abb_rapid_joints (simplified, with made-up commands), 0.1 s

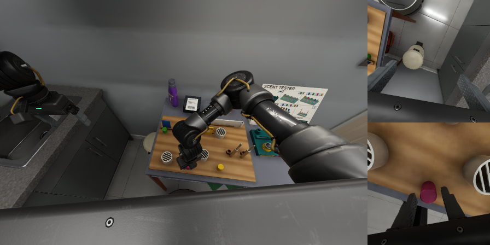R joints 80 -2 -120 117 -68 -22 4, 309 -44 56, 0 0 -100, 40 -92 0, 44. L joints 135 56 -130 125 -76 19 150, 415 395 337, 0 0 -100, 4 100 0, 110. Torso joints 886. Base. Camera 122 -5 711, 57 -4 -82, -8 -100 0
T_ROB_R: MoveAbsJ [79.9,-2.3,-120.0,117.2,-67.8,-22.4,4.3], v10, fine, tool0;
T_ROB_R: g_MoveTo 44.0;
T_ROB_L: MoveAbsJ [135.5,56.0,-130.1,125.0,-76.1,19.0,150.1], v10, fine, tool0;
T_ROB_L: g_MoveTo 110.0;
Set_torso [885.9];
Set_base [0.0,0.0,0.0];

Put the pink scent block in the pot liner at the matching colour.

T_ROB_R: MoveAbsJ [79.3,-2.4,-120.3,116.5,-67.5,-22.8,3.7], v50, fine, tool0;
T_ROB_L: MoveAbsJ [135.5,56.1,-130.2,125.0,-76.2,19.0,150.0], v10, fine, tool0;
